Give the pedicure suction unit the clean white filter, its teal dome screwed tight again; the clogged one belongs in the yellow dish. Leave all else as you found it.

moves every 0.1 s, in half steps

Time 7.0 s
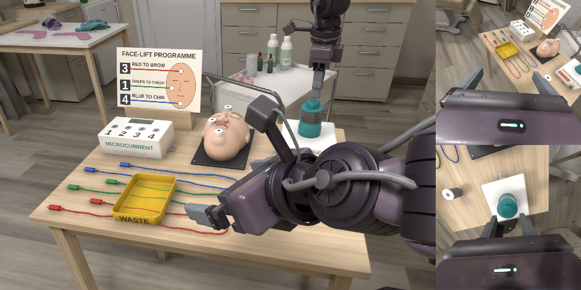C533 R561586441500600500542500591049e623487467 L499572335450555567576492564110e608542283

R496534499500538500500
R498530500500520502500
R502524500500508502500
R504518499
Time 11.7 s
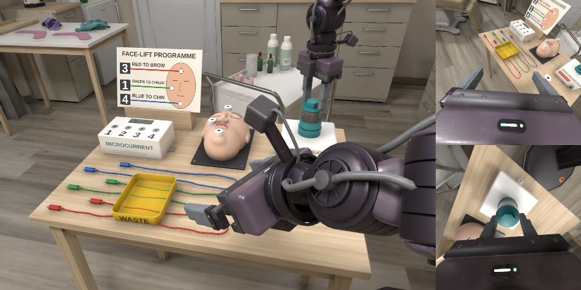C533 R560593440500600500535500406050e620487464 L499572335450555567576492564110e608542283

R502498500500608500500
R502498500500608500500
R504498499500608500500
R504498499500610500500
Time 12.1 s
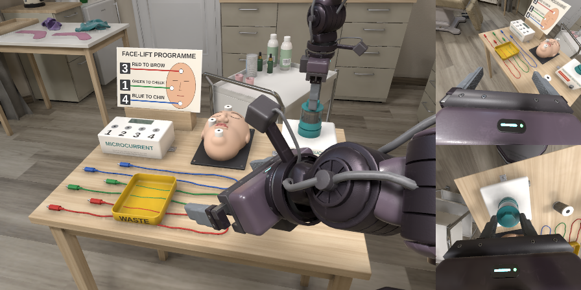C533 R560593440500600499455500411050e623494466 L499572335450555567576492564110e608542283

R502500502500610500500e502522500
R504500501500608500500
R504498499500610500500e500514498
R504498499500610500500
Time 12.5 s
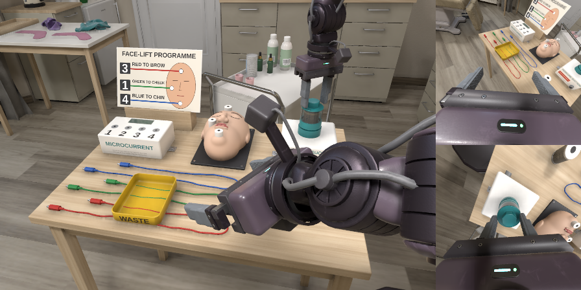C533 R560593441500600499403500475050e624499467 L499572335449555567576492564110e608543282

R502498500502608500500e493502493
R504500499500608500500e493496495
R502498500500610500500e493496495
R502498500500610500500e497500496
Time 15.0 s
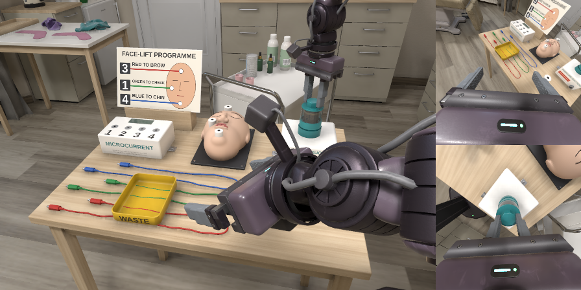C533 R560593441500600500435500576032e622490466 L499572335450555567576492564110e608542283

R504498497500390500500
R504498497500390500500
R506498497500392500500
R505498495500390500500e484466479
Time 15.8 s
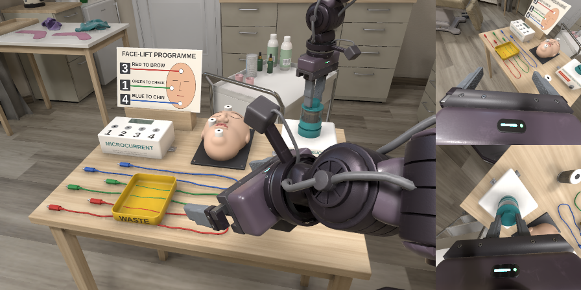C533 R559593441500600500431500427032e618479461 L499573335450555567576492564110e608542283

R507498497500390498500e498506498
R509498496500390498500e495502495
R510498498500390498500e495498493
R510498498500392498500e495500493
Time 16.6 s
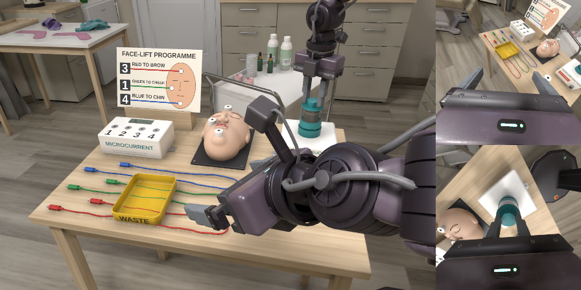C533 R559593440500600500577500437032e618478460 L499572335450555567576492564110e608543283

R508498500502432498517
R508498500500462498500
R502498502
hold
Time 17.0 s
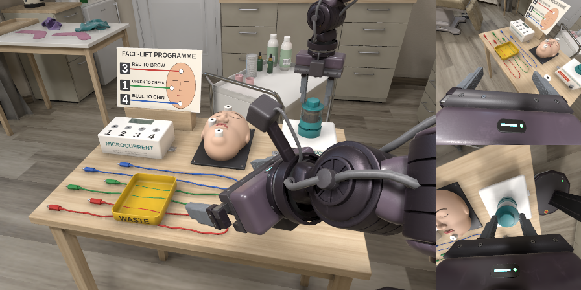C533 R560592441501600500590499457049e617478460 L500572335449555567576492564110e608542283

R502500500500508500500
R502500500500546502500
R504498499500588502500
R504498501500608500500
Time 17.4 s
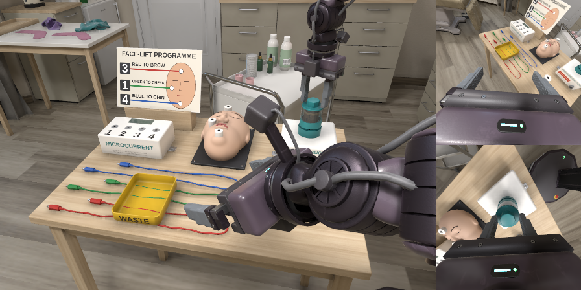C533 R560593440500600500562500422049e619481462 L499572335450555567576492564110e608542283

R504498501500610500500
R502498500500608500500
R502500500500608500500
R504500499500610500500
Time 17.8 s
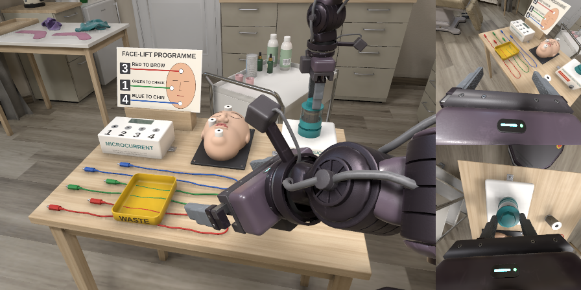C533 R560593440500600499484499401049e621489465 L499572335450555567576492564110e608542283

R504498499500610500500
R502498500502608500500
R502498502502608500500
R502498500500610500500e506524501
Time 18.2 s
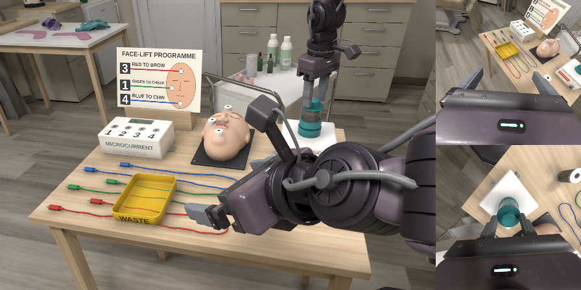C533 R560592441500600500416500446049e623496466 L499572335450555567576492564110e608542283

R504500499500610500500
R504500499500608500500e500508498
R502498500500610500500e495494497
R502498500500610500500e493498495
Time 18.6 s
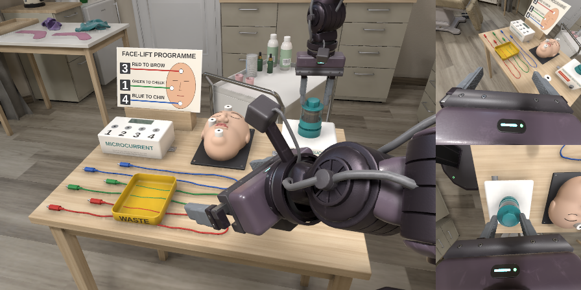C533 R560593440500600500404500526049e624498467 L499572335449555567576492564110e608543283

R502498500500610500500e500498498
R504498499500608500500
R504498501502610500500e497502496
R504500501502610500500e497498496
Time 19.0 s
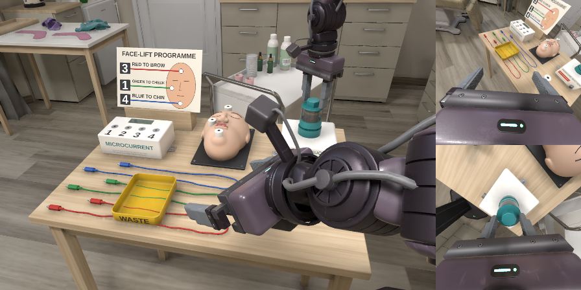C533 R560593441500600500455500589049e624499467 L499572335450555567576492564110e608543283

R502498500500608500500e493496495
R504498499500608500500e500496498
R504498499500606500460e500502498
R504498499500590500460
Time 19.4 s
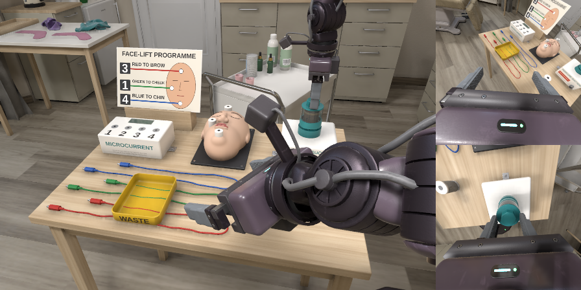C533 R560593440500600500533500594049e624499467 L499572335450555567576492564110e608542283

R502500502500568500460
R502500502500538502500
R504498499500512502460
R504498501500502500467
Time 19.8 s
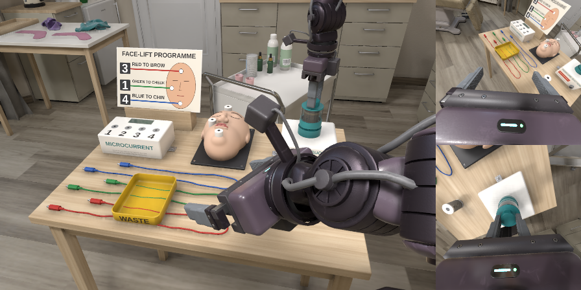C533 R560593440500600500555500584032e625501467 L499572335450555567576492564110e608543283

hold
hold
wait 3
R504498499500454500500e491484496
R504498499500406500500
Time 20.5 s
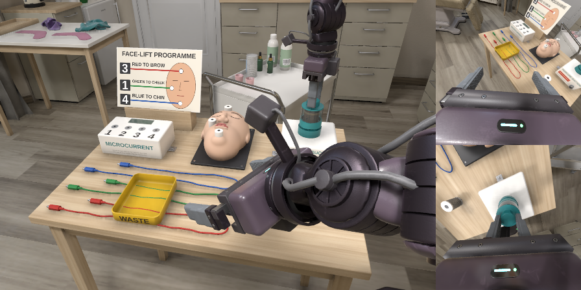C533 R560593441500600500543500590032e624500467 L499572335449555567576492564110e608543283

R504498499500390500500
R504498499500390500500e489470494
R504498499500390500500
R504498499500392500500
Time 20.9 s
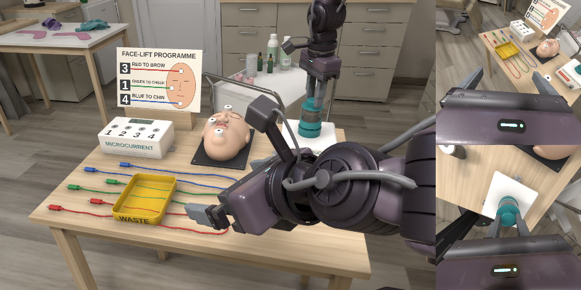C533 R560593441500600500461500592032e623493466 L499572335449555567576492564110e608543283

R504498497500392500500e486468488
R504498497500390500500
R506498497500390500500
R506498497500390500500
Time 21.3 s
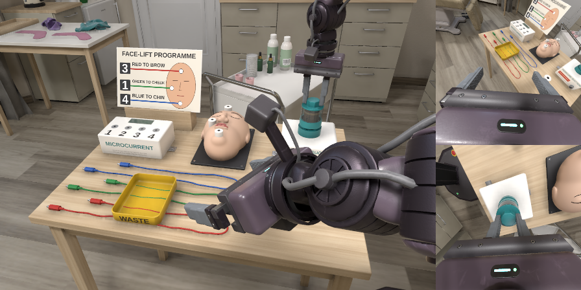C533 R559592441500600500406500533032e621486465 L499572336450555567576492564110e608543283

R506498497500390500500e484466479
R506498497500390500500
R507498497500390500500
R507498497500390500500e492484487
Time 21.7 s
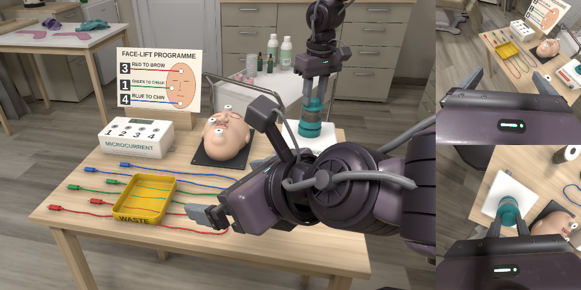C533 R559592441500600500412500452032e618479461 L499572335450555567576492564110e608543283

R507498497500390500500e495498493
R507498497500392498500e498508498
R507498497500392498500e498508498
R508498499500390498500e495504495
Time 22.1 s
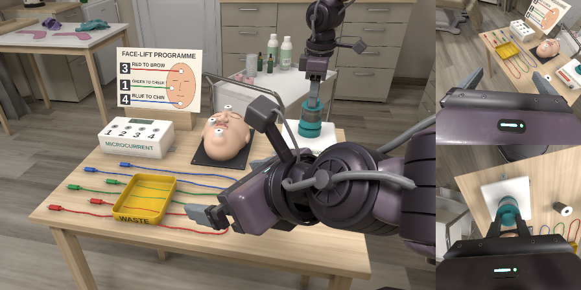C533 R559592441500600500476500403032e618479461 L499572335449555567576492564110e608543283

R508498499500390498500e495496493
R508498499500390500500e497498496
R508498499500390500500e497500496
R508498500500394498514e498506498
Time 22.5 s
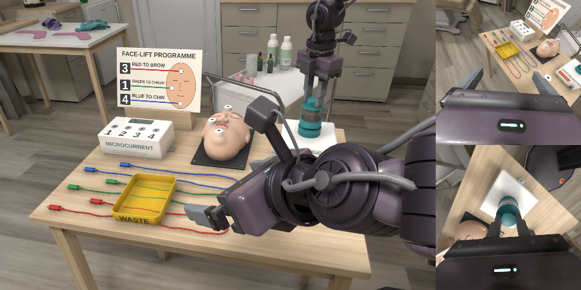C533 R559592440500600500557500418032e618478460 L499572335450555567576492564110e608543283

R508498500500410500500e495500493
R508498500500432500517e498506498
R504496499500462500500e498508498
R502498502500496500500
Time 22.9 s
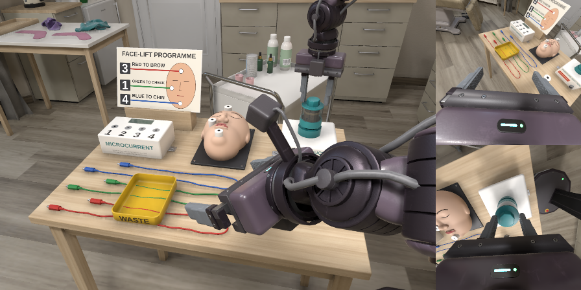C533 R560592440500600500590500457049e618478461 L499572335449555567576492564110e608542283

R502500500500546500500
R502498500500590500500
R502498502500606500500
R504500499500608500500
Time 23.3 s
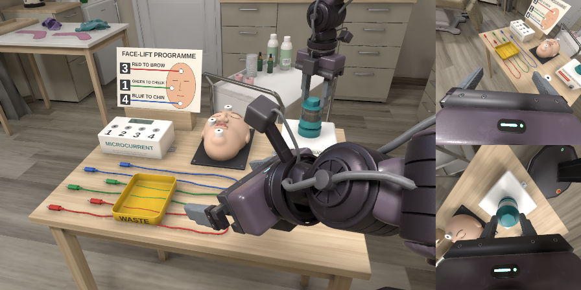C533 R560592440500600500554500416049e620483463 L499572335450555567576492564110e608543282

R504500499500610500500
R502498500500610500500
R502498500502608500500
R502500500502608500500
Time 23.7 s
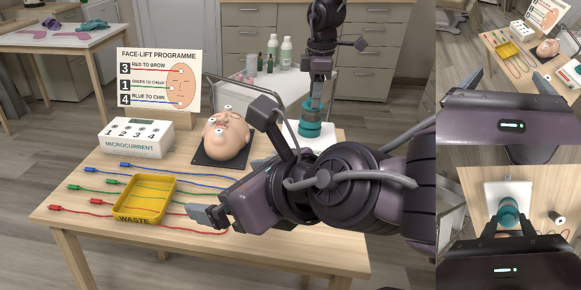C533 R560592440500600500474500403049e622491466 L499572335449555567576492564110e608543282

R502500500500610500500
R504498501500610500500
R504498501500610500500
R504498499500608500500e500508498
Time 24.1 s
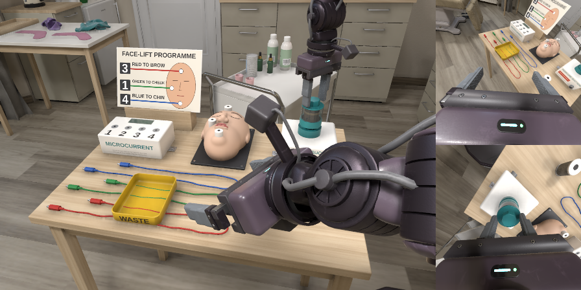C533 R560592441500600499411500455049e624498467 L499572335450555567576492564110e608543283

R504500499500608500500
R502498500502610502500e495496497
R504500499502610500500e497498496
R502496500500610500500e497500496
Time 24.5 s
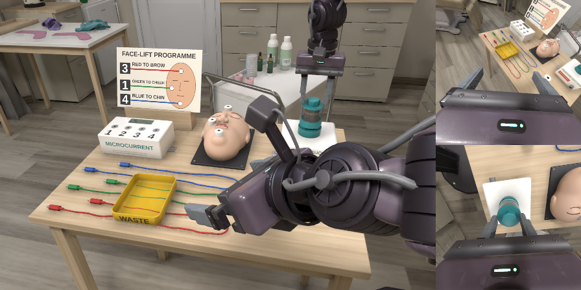C533 R560592440500600500407500536049e624498467 L499572335450555567576492564110e608543283

R504500499500610500500e497498496
R502498502500608500500e500498498
R502498500500608500500e497500496
R504498499500610500500e500500498
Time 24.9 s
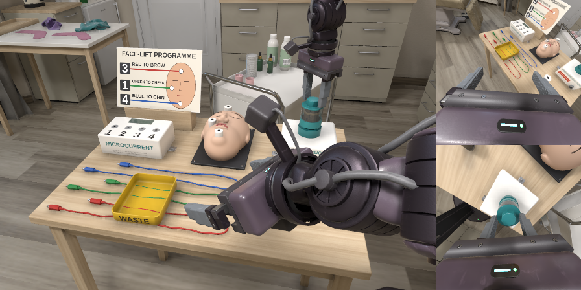C533 R560592441500600500464500593049e624498467 L499572335449555567576492564110e608542283

R504498499500610500500e495496497
R502498500500606500460
R502498500500590500460
R504500501500568500460
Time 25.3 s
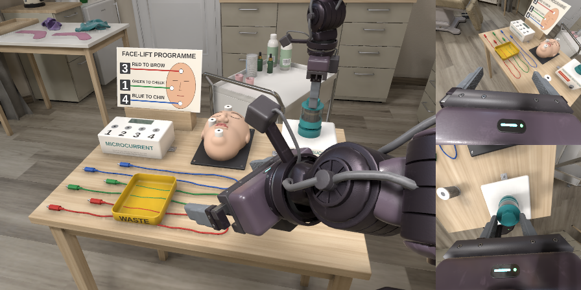C533 R560592440500600500540500592049e624500467 L499572335449555567576492564110e608543283

R504500501500538502500
hold
R504498499500500500460
hold
